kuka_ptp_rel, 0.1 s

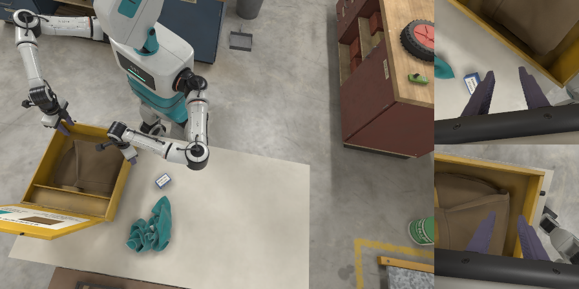R joints 112 34 -115 99 -73 75 -60, 469 -158 187, 0 0 -100, -88 -47 0, 42. L joints 96 43 -93 116 94 -88 57, 396 155 184, 0 -1 -100, -28 -96 1, 46. Torso joints 397. Base. Camera 586 634 1330, -39 -17 -90, -60 79 11

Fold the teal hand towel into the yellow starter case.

R: PTP_REL {A1 -0.01, A2 -0.05, A3 0.00, A4 -0.01, A5 -0.01, A6 -0.01, A7 0.03}
L: PTP_REL {A1 0.46, A2 1.71, A3 -0.83, A4 0.11, A5 0.04, A6 0.57, A7 1.73}
